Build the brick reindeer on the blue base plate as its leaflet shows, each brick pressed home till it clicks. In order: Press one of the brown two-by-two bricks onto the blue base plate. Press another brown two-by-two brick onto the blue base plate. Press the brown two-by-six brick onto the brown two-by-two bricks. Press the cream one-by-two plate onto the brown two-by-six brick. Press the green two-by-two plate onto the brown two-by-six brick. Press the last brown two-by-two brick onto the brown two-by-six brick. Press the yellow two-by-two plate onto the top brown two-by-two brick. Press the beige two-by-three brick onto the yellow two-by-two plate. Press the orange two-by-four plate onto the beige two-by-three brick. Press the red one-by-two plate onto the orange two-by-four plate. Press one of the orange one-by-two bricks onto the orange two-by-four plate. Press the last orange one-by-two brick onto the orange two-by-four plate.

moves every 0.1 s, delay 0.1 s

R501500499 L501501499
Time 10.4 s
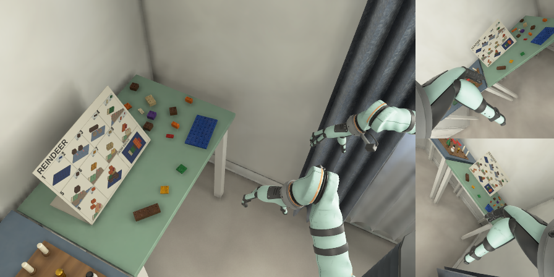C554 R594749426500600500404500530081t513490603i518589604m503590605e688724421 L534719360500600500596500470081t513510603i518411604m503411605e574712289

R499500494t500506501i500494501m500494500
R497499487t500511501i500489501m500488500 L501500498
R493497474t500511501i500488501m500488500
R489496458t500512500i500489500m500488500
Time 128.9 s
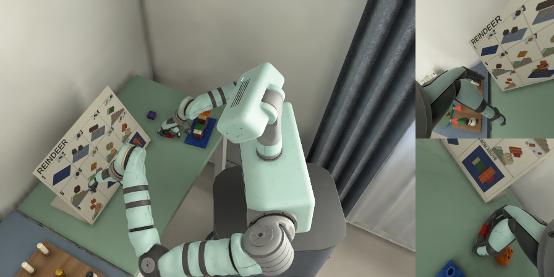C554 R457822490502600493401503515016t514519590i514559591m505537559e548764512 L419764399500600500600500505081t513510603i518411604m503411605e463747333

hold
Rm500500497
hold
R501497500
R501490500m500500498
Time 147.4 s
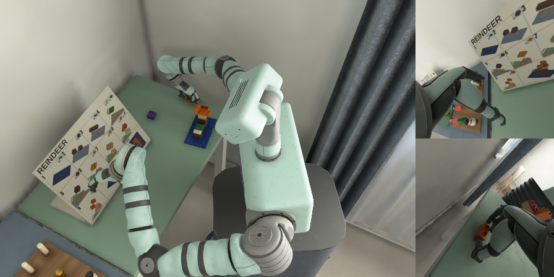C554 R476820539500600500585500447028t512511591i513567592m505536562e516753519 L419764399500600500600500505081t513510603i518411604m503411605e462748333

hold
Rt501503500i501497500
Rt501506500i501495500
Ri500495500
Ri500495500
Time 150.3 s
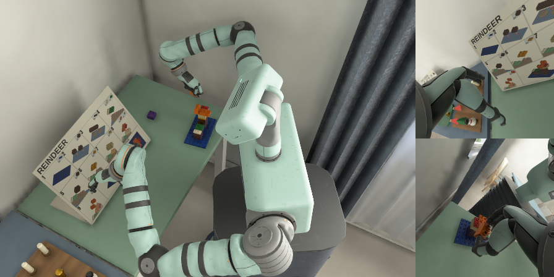C554 R483783516506600504568499426017t515518591i514558592m506537553e530717526 L419764399500600500600500505081t513510603i518411604m503411605e463748333

R513496482503525496500
R515500482504525497500
R516504483504527499500
R517507485503529501500
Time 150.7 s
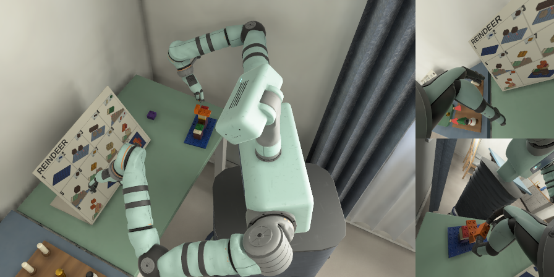C554 R489783508512599507534503406017t515518591i514558592m506537553e543720526 L419764399500600500600500505081t513510603i518411604m503411605e463748333

R517510487501532504500
R516512489500534507500
R514513491499532508500
R510514493498527508500
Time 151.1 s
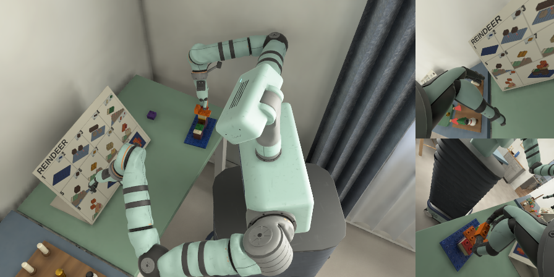C554 R496788503506600503484504401017t515518591i514558592m506537553e565730520 L419764399500600500600500505081t513510603i518411604m503411605e463748333

R506514495499516505500
R503513497500506502500
R501508499
R501503499
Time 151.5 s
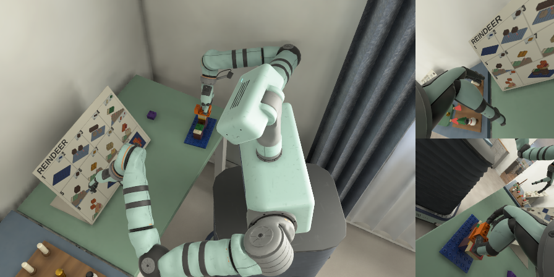C554 R497793502502600502469502405017t515518591i514558592m506537553e571736516 L419764399500600500600500505081t513510603i518411604m503411605e463748333

Rt499511495
hold
hold
R501503500499500501500
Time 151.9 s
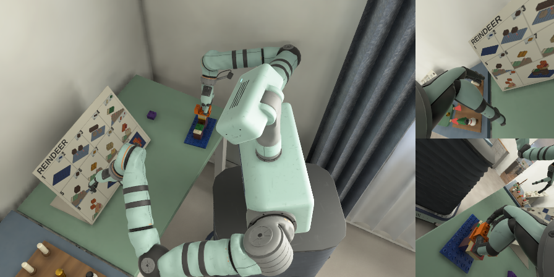C554 R497793502502600502470502405017t514519591i514558592m506537553e571736515 L419764399500600500600500505081t513510603i518411604m503411605e463748333

R500505500498499501500
R500505499499499501500
R501504499
R501504499
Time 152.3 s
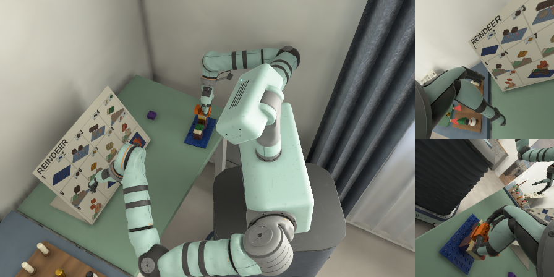C554 R497795502500600500470500404017t514519591i514558592m506537553e571738515 L419764399500600500600500505081t513510603i518411604m503411605e463748333

R501504499
hold
hold
R501502499
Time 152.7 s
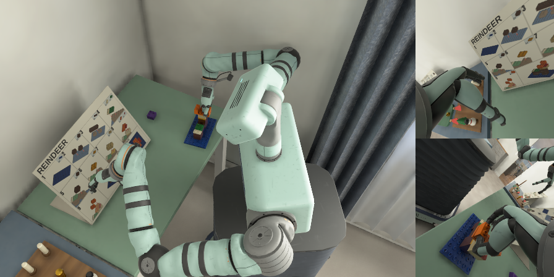C554 R497795502500600500470500405017t514519591i514558592m506537553e571738515 L419764399500600500600500505081t513510603i518411604m503411605e463748333

R501504499
R501505499
R501505499
R501504499
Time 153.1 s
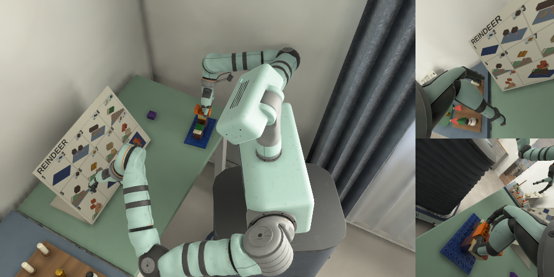C554 R497796502500600500470500405017t514519591i514558592m506537553e571739515 L419764399500600500600500505081t513510603i518411604m503411605e463748333

R501504499
R501505499
hold
hold
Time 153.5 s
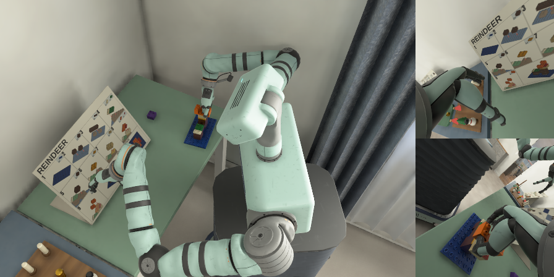C554 R497797502500600500470500405017t514519590i514558591m506537553e571739515 L419764399500600500600500505081t513510603i518411604m503411605e463748333

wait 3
R501501499t500505499i501493498
Rt499500500i500499500
Rt500499500i500501500
Rt500498500i500502500
Rt500497500i500502500
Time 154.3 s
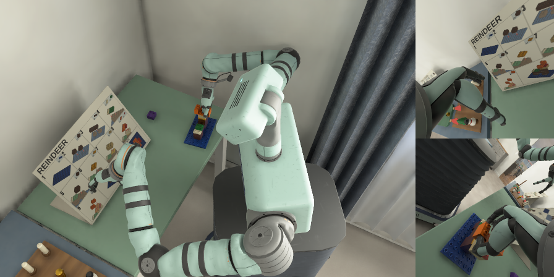C554 R497797502500600500470500405018t514518591i514559592m506537553e571739515 L419764399500600500600500505081t513510603i518411604m503411605e463748333

Rt500497500i500503500
Rt498493500i499508500m500499504
R501499499t499495500m500499506
R500493500m500499506
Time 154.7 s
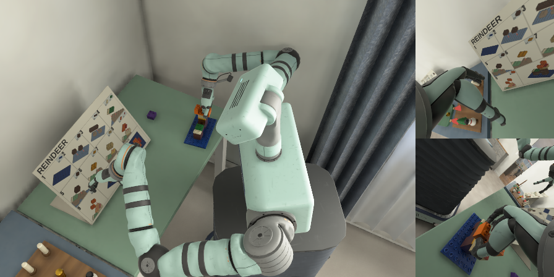C554 R497797502500600500470500405026t513512591i513565592m506537555e571739515 L419764399500600500600500505081t513510603i518411604m503411605e462748333

R499486501m500500505
R491476504m500500504
R480468508
R468473513
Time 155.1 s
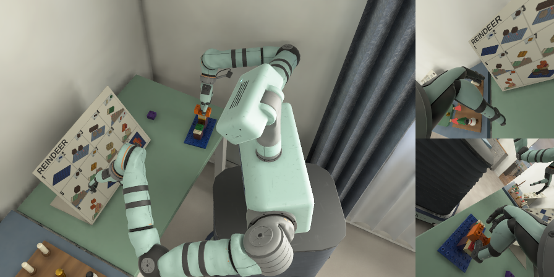C554 R494788504500600500470500405029t513511591i513568592m506536561e567733518 L419764399500600500600500505081t513510603i518411604m503411605e463748333

R460481516
R465479511
R475474503
R486477498
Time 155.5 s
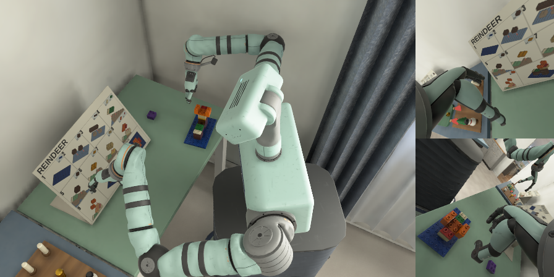C554 R479778509501600500470500404029t513511591i513568592m506536562e553727524 L419764399500600500600500505081t513510603i518411604m503411605e462748333

R494485497
R499494498
hold
hold
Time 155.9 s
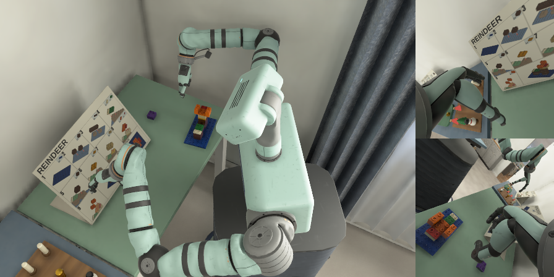C554 R476772509500600500470500405029t513511591i513568592m506536562e552725525 L419764399500600500600500505081t513510603i518411604m503411605e463748333

hold
R501500499
hold
hold
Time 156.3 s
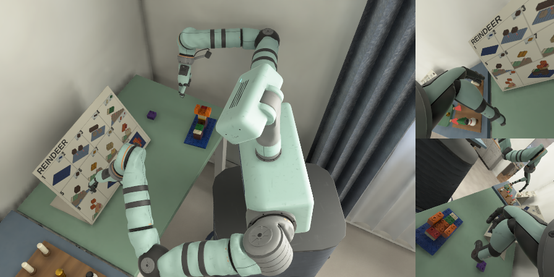C554 R476772509500600500470500405029t513511591i513568592m506536562e552725525 L419764399500600500600500505081t513510603i518411604m503411605e463748333

hold
hold
hold
hold
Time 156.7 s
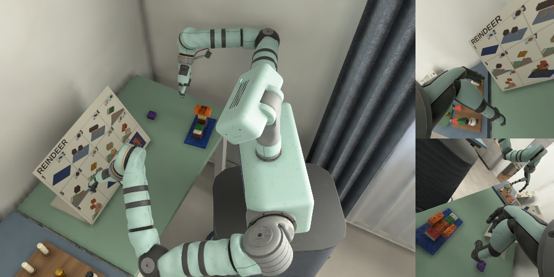C554 R476772509500600500470500405029t513511591i513568592m506536562e552725525 L419764399500600500600500505081t513510603i518411604m503411605e463748333

hold
hold
hold
hold
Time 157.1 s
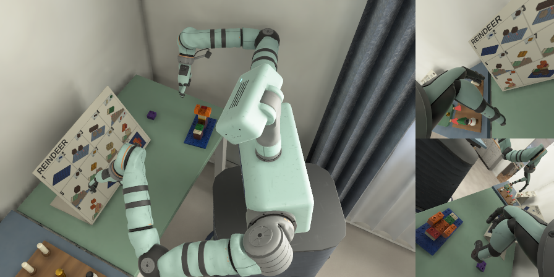C554 R476772509500600500470500405029t513511591i513568592m506536562e552725525 L419764399500600500600500505081t513510603i518411604m503411605e463748333

done
